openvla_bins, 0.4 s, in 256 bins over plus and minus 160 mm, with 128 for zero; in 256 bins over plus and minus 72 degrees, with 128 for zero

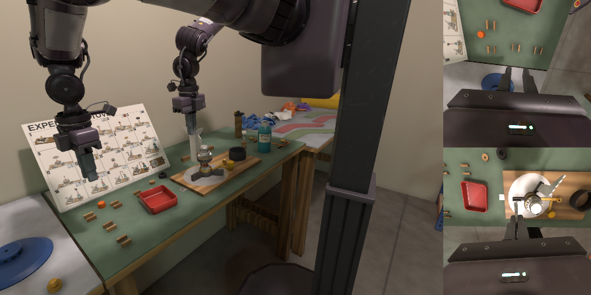R -103 -57 783, 3 93 36, 58 -31 75, 2. L -326 66 559, 4 93 36, 78 20 -60, 22. Base. Camera 434, -4 -93 -36

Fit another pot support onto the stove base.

127 128 128 125 52 98 0 128 128 128 128 128 128 52 128 128 128
